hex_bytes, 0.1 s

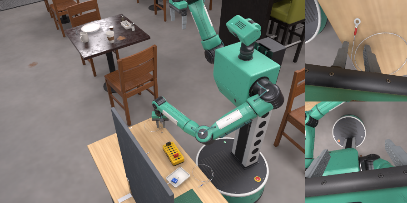R 92 630 1356, 0 100 0, -42 0 91, 110. L -34 1346 1296, 0 100 0, -100 0 7, 30. Base. Camera 1363, -4 65 76, 100 7 0

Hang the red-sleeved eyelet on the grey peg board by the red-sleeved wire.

8008008008008008000008007FF824800800800BA6800800800
